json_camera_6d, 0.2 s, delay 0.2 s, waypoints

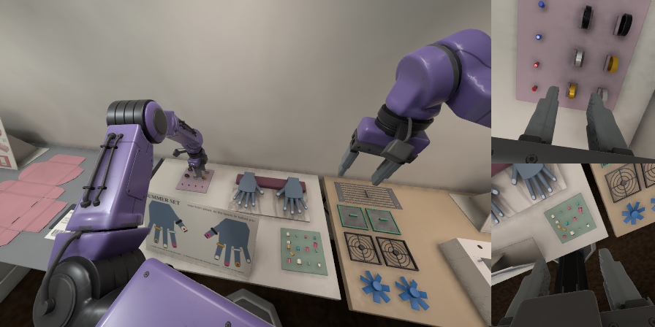R 258 22 372, 0 69 72, 92 29 -27, 60. L -229 42 840, -1 69 72, 16 -71 68, 35. Base. Camera 705, 0 -69 -73
{"right": {"position": [0.258, 0.022, 0.372], "rotation": [0.398, -0.663, 0.634, 0.917, 0.289, -0.273], "gripper": 0.060}, "left": {"position": [-0.229, 0.042, 0.840], "rotation": [-0.987, -0.120, 0.105, 0.159, -0.713, 0.683], "gripper": 0.035}, "base": [0.000, 0.000, 0.000]}

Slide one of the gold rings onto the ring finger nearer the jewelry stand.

{"right": {"position": [0.258, 0.022, 0.372], "rotation": [0.397, -0.667, 0.630, 0.918, 0.288, -0.273], "gripper": 0.060}, "left": {"position": [-0.222, 0.047, 0.843], "rotation": [-0.988, -0.114, 0.106, 0.156, -0.717, 0.680], "gripper": 0.018}, "base": [0.001, 0.000, 0.000]}
